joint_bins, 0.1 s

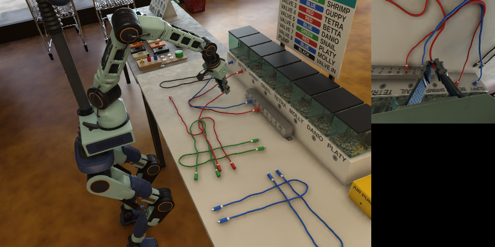R joints 50 29 50 109 -19 34 -17, 570 -32 119, 34 16 -93, -41 91 1, 13. Torso joints 272. Base. Camera 72 -1158 929, 19 75 -63, 94 -33 -10

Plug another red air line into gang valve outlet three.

114 133 110 122 122 122 149 0 128 128 128 128
